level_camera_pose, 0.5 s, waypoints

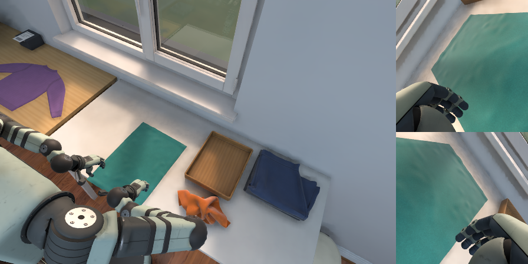R -193 944 367, -2 100 -4, 43 4 90, 44, tips 13 11 104, 18 68 106, 4 68 106, -11 68 102. L -388 948 471, -4 100 -4, -57 -5 -82, 42, tips 13 -12 105, 18 -67 105, 4 -67 105, -10 -67 102. Base. Camera 1028, 5 80 60, 100 -7 0
R452736342498600496543504590044t500500500i500500500m500500500r500500500 L403737368496600496443495418042t500500500i500500500m500500500r500500500 B500500500

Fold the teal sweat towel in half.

R470738370501600500550500587049t500497500i500504500m500504500r500504500 L416739400499600500447499415049t500504500i500497500m500496500r500496500
